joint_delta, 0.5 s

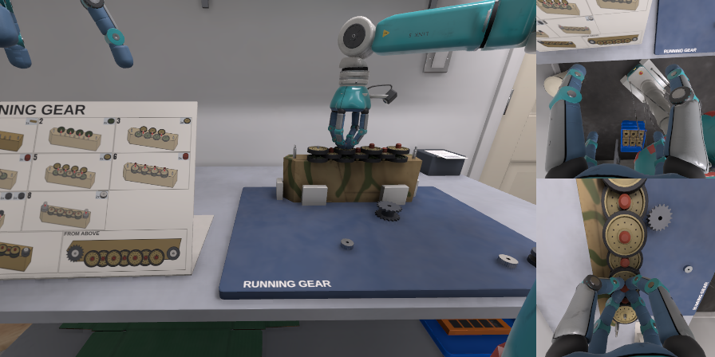R joints 31 90 -27 93 -88 91 99, 400 -549 968, 0 1 -100, -5 100 1, 6, tips 0 -12 121, 9 0 122, 0 8 121, -9 0 122. L joints 110 19 -71 75 -73 96 -10, 414 -50 1113, 0 0 -100, 0 -100 0, 126, tips 0 73 123, 73 0 123, 0 -73 123, -73 0 123. Torso joints 445. Base. Head -43 21. Camera 143 -62 1078, 68 -64 -36, -68 -73 0

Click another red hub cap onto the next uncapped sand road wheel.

R503499498496501505498494t500510494i478501486m500483489r521501487 L501499500498500501499500 B500500500
